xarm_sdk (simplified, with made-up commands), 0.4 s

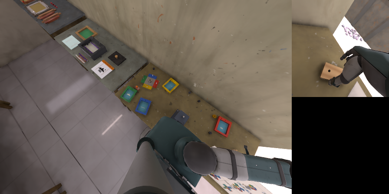R 407 -525 873, 4 8 -100, 44 -90 -6, 52, tips 15 2 125, 15 92 125, 6 44 74. Base. Camera -18 210 1850, 27 24 -93, 66 -75 0
arm.set_servo_cartesian([407.5, -524.8, 873.4, -176.7, -3.9, 25.9])
arm.set_gripper_position(456)
arm.move_thumb(15.3, 1.6, 124.6)
arm.move_index(15.4, 92.5, 125.2)
arm.move_middle(6.1, 43.9, 74.1)
base.move(0.0, 0.0, 0.0)

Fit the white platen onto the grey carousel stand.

arm.set_servo_cartesian([407.0, -524.6, 856.3, -179.6, 4.9, 39.3])
arm.set_gripper_position(459)
arm.move_thumb(15.2, 1.4, 124.5)
arm.move_index(15.5, 92.7, 125.2)
arm.move_middle(6.9, 43.9, 74.3)
